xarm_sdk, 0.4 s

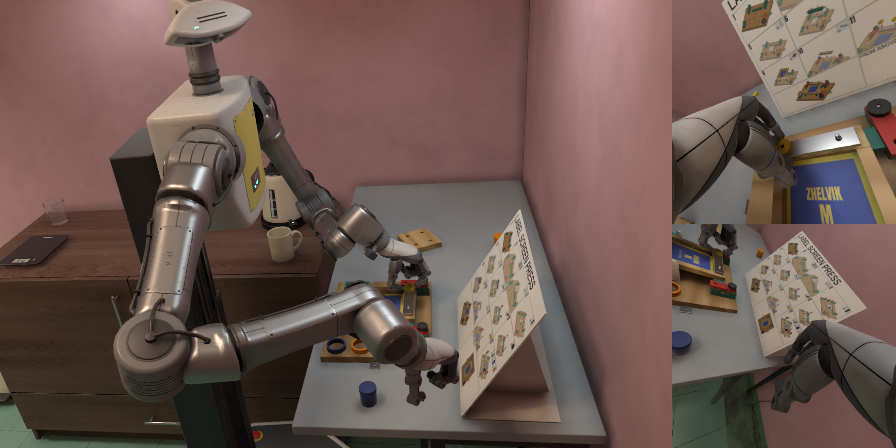R 464 -442 151, 0 0 -100, 74 67 0, 17, tips 16 27 122, 17 75 123, 7 47 80, -11 43 71. L 458 12 76, 1 0 -100, -97 -24 -1, 17, tips 16 -28 122, 17 -74 124, 7 -47 80, -11 -44 72. Base. Camera 399 -1259 922, -7 89 -45, 99 3 -11
right.set_servo_cartesian([464.5, -442.0, 151.0, -179.9, 0.2, 132.3])
right.set_gripper_position(141)
right.move_thumb(15.9, 27.4, 121.8)
right.move_index(17.3, 74.6, 123.2)
right.move_middle(6.9, 46.9, 79.9)
right.move_ring(-10.7, 43.4, 71.2)
left.set_servo_cartesian([458.4, 11.6, 76.3, -179.5, -0.2, -76.3])
left.set_gripper_position(136)
left.move_thumb(15.9, -27.7, 122.0)
left.move_index(17.5, -74.0, 123.6)
left.move_middle(7.1, -47.0, 79.7)
left.move_ring(-10.6, -43.5, 71.6)
base.move(0.0, 0.0, 0.0)

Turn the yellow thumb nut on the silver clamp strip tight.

right.set_servo_cartesian([464.6, -441.8, 151.2, -179.9, 0.2, 132.3])
right.move_thumb(16.5, 28.0, 121.8)
right.move_index(16.9, 74.6, 123.2)
right.move_middle(6.9, 46.9, 80.0)
right.move_ring(-10.7, 43.4, 70.8)
left.set_servo_cartesian([458.5, 11.4, 75.9, -179.5, -0.2, -76.3])
left.set_gripper_position(66)
left.move_thumb(17.0, -34.7, 122.0)
left.move_index(18.5, -67.0, 123.6)
left.move_middle(7.1, -47.4, 79.2)
left.move_ring(-10.6, -43.5, 71.7)
